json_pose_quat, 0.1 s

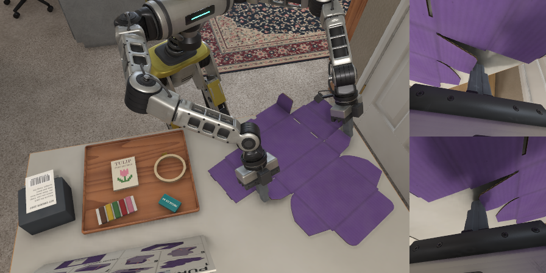R 648 -169 20, 47 0 -88, 13 99 7, 0. L 649 211 21, 47 0 -88, -12 99 -6, 0. Base. Camera 858 -523 822, -49 35 -80, 59 80 -2
{"right": {"position": [0.648, -0.169, 0.020], "rotation": [0.242, 0.070, 0.968, 0.016], "gripper": 0.000}, "left": {"position": [0.649, 0.211, 0.021], "rotation": [0.244, -0.065, 0.968, -0.014], "gripper": 0.000}, "base": [0.000, 0.000, 0.000]}

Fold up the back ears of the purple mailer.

{"right": {"position": [0.648, -0.157, 0.043], "rotation": [0.242, 0.070, 0.968, 0.018]}, "left": {"position": [0.648, 0.198, 0.043], "rotation": [0.243, -0.066, 0.968, -0.019]}}
